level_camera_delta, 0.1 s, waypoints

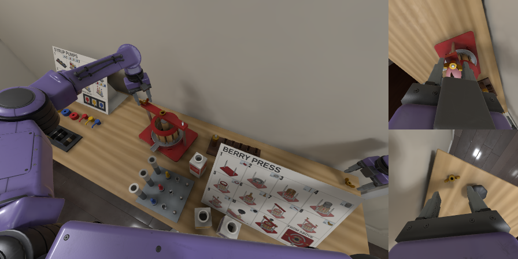R 680 657 213, -2 100 -1, 14 -1 -99, 64. L -235 511 536, 0 100 -1, 91 0 41, 44. Base. Head 6 54. Camera 727, 0 81 58, 100 0 0

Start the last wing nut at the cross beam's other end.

R522523501502490498500 L500503500501500501490 B500500500 E499499
